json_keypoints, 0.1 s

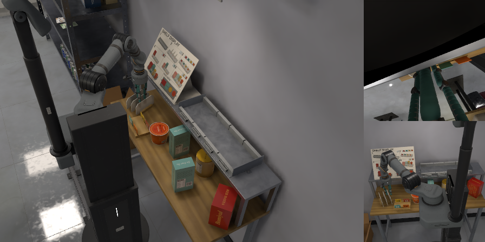R 461 -407 132, -1 1 -100, -92 -38 1, 36. Base. Camera -1129 198 1512, 63 -37 -68, -47 -88 4
{"arm": {"points": [461.8, -407.4, 252.2, 486.2, -395.8, 132.0, 435.0, -417.2, 132.4]}, "base": [0.0, 0.0, 0.000]}

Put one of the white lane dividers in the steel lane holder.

{"arm": {"points": [462.1, -407.1, 246.4, 487.7, -396.5, 126.4, 436.4, -417.9, 126.4]}}
